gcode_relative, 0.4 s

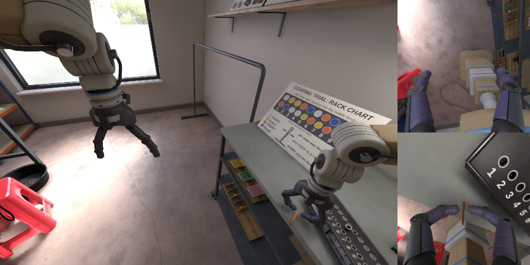R 335 -341 830, 0 0 -100, -78 -63 0, 14, tips 0 -16 130, 0 15 131. L 400 177 1058, 0 0 -100, 0 -100 0, 126, tips 0 75 146, 0 -74 147. Base. Head -2 36. Camera 113 -4 1334, 80 -3 -59, -3 -100 0

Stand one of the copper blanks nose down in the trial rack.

T1 G91 G1 X-0.3 Y-0.3 Z-11.0 A0.0 B0.0 C0.0 S14.1
